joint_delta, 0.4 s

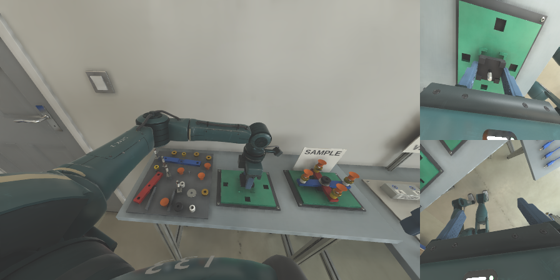R joints 108 71 -83 126 -70 106 -121, 331 -280 258, 0 0 -100, 0 -100 0, 110. L joints 80 20 -90 88 81 -86 -2, 475 47 56, 0 0 -100, -94 -35 0, 49. Torso joints 413. Base. Camera 108 36 504, 72 33 -61, 42 -91 0

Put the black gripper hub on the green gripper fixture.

L490498496495489511497490 B500500500
